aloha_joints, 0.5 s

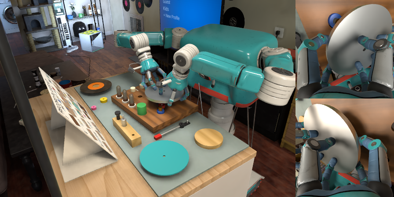R joints 87 57 -58 116 -77 66 39, 420 -57 105, 4 56 -83, -77 -52 -38, 54, tips 0 -33 123, 33 0 123, 0 34 123, -34 0 123. L joints 94 50 -63 107 -72 74 28, 428 45 105, -5 -43 -90, 65 -70 29, 72, tips 0 42 123, 43 0 123, 0 -43 123, -43 0 123. Torso joints 275. Base. Camera 1015 682 584, -52 -70 -49, -78 62 -6
[1.645, 0.873, -1.102, 1.861, -1.256, 1.299, 0.480, 0.57, 0.000, 0.042, 0.123, 0.043, 0.000, 0.123, 0.000, -0.043, 0.123, -0.043, 0.000, 0.123, 1.512, 0.988, -1.005, 2.032, -1.349, 1.159, 0.685, 0.43, 0.000, -0.033, 0.123, 0.033, 0.000, 0.123, 0.000, 0.034, 0.123, -0.034, 0.000, 0.123, 0.275, 0.000, 0.000, 0.000]

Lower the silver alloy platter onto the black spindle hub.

[1.627, 0.863, -1.121, 1.872, -1.287, 1.280, 0.484, 0.45, 0.000, 0.041, 0.123, 0.035, 0.000, 0.123, 0.000, -0.029, 0.121, -0.038, 0.000, 0.123, 1.492, 0.979, -1.024, 2.042, -1.383, 1.143, 0.693, 0.31, 0.000, -0.031, 0.123, 0.026, 0.000, 0.122, 0.000, 0.020, 0.120, -0.028, 0.000, 0.123, 0.275, 0.000, 0.000, 0.000]
